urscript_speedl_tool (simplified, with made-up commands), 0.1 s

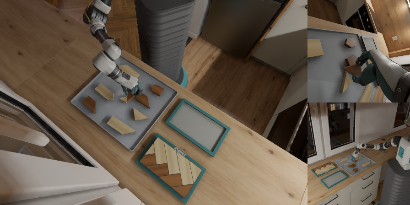R -118 783 405, 0 95 -30, 100 -3 -8, 38, tips 15 19 124, 24 72 125, 6 72 126, -10 42 57, -22 42 51. Base. Camera 851, -1 91 41, 100 1 0

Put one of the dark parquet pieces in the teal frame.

speedl(in_tool([-0.059, 0.097, 0.025, 0.24, -0.03, 0.69]), a=5)
rq_move(192)
set_thumb([0.000, 0.000, 0.000])
set_index([0.000, 0.000, 0.000])
set_middle([0.000, 0.000, 0.000])
set_ring([0.000, 0.000, 0.000])
set_little([0.000, 0.000, 0.000])
set_base([0.000, 0.000, 0.00])
